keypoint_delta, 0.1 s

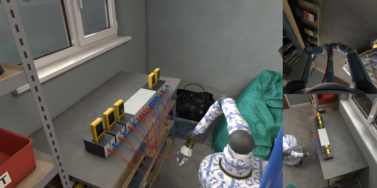R 242 1144 1054, -42 89 -16, 72 22 -65, 5, tips 0 -9 145, 10 6 146, -9 6 146. Base. Camera 1501, -2 47 88, 100 4 0

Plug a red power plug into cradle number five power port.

R500481500479494519521507481t500524484i464481467m537482465
